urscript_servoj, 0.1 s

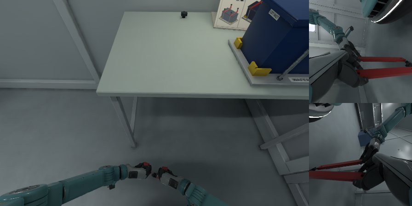R joints 22 18 -55 61 9 19 -39, 404 -53 267, 61 13 -78, 13 96 26, 12, tips 15 29 124, 15 66 125, 6 45 62. L joints 43 21 -81 51 -7 28 -19, 426 43 268, 55 -37 -75, 33 92 -21, 13, tips 15 -27 124, 15 -65 125, 6 -45 62. Torso joints 24. Base. Head 0 55. Camera 289 0 1055, 57 0 -82, 0 -100 0
servoj([0.3786, 0.3156, -0.9599, 1.0639, 0.1534, 0.3245, -0.6873]) # right
rq_move(224) # right
set_thumb([0.015, 0.029, 0.124]) # right
set_index([0.015, 0.066, 0.125]) # right
set_middle([0.006, 0.045, 0.062]) # right
servoj([0.7445, 0.3672, -1.4096, 0.8961, -0.1261, 0.4958, -0.3329]) # left
rq_move(222) # left
set_thumb([0.015, -0.027, 0.124]) # left
set_index([0.015, -0.065, 0.125]) # left
set_middle([0.006, -0.045, 0.062]) # left
set_torso([0.024])
set_base([0.000, 0.000, 0.0000])
set_head([-0.0004, 0.9586])

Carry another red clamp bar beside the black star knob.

servoj([0.3649, 0.3319, -0.9527, 1.1089, 0.1546, 0.3034, -0.6892]) # right
rq_move(255) # right
set_thumb([0.018, 0.045, 0.119]) # right
set_index([0.017, 0.051, 0.121]) # right
servoj([0.7462, 0.3901, -1.4133, 0.9431, -0.1262, 0.4759, -0.3238]) # left
rq_move(255) # left
set_thumb([0.019, -0.045, 0.120]) # left
set_index([0.017, -0.050, 0.120]) # left
